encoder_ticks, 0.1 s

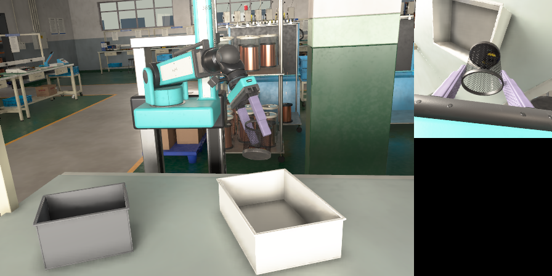R joints -39 100 14 2 -68 -83, 569 425 194, 40 36 -84, -74 -41 -53, 79. Torso joints 673. Camera 1602 458 507, -94 -17 -29, -16 98 -6
1609,3190,14,2070,1277,1105,79,673

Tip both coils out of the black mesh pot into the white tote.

1575,3179,24,1939,1313,1137,69,673
